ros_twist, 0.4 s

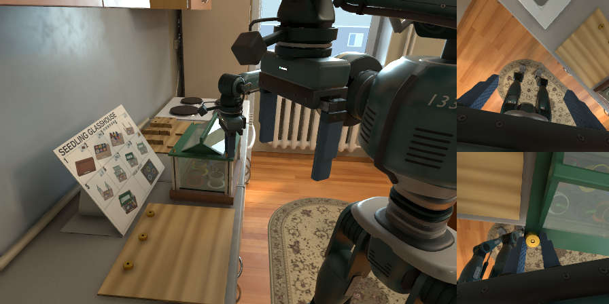R 270 -430 194, 0 0 -100, -17 -99 0, 24. L 413 53 431, 0 0 -100, 0 -100 0, 110. Base. Camera 645 347 596, -39 -82 -42, -91 42 2

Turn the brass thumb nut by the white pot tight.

right_twist: {linear: {x: 0.000, y: 0.000, z: 0.001}, angular: {x: 0.00, y: 0.00, z: -1.08}}
right_gripper: {position: 0.000}
left_twist: {linear: {x: 0.000, y: 0.000, z: 0.000}, angular: {x: 0.00, y: 0.00, z: 0.00}}
left_gripper: {position: 0.110}
cmd_vel: {linear: {x: 0.000, y: 0.000}, angular: {z: 0.000}}
